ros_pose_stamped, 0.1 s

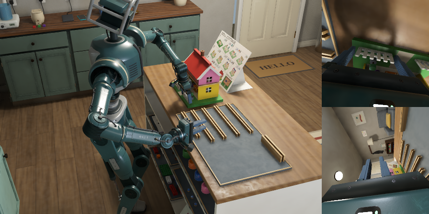R 489 -287 275, 74 68 -1, -1 0 -100, 24. L 359 330 41, 17 8 -98, -45 89 0, 110. Base. Camera 531 -1614 1213, -14 83 -54, 99 16 -2
right_pose: {position: {x: 0.4890, y: -0.2867, z: 0.2747}, orientation: {x: -0.649, y: 0.288, z: -0.282, w: 0.645}}
right_gripper: {position: 0.0238}
left_pose: {position: {x: 0.3594, y: 0.3295, z: 0.0412}, orientation: {x: -0.231, y: 0.969, z: 0.019, w: 0.090}}
left_gripper: {position: 0.1100}
base: {forward: 0.0000, left: 0.0000, turn_left: 0.000}

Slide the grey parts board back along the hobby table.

right_pose: {position: {x: 0.4891, y: -0.2867, z: 0.2747}, orientation: {x: -0.649, y: 0.288, z: -0.282, w: 0.645}}
left_pose: {position: {x: 0.3594, y: 0.3295, z: 0.0482}, orientation: {x: -0.231, y: 0.969, z: 0.020, w: 0.091}}
